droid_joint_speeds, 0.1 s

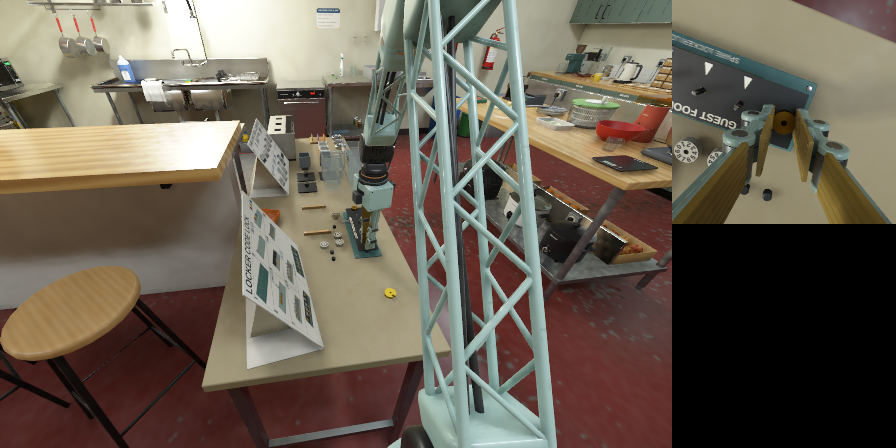R joints 27 35 113 0 32 74, 645 -320 59, 0 0 -100, -98 18 0, 24. Torso joints 34. Base. Head -31 36. Camera 55 165 680, 69 -41 -59, -51 -86 0

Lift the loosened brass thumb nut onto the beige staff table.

[0.00, 0.00, 0.01, -0.01, -0.01, -1.49, 1.00, 0.000, 0.000, 0.000, 0.00, 0.00, 0.00]
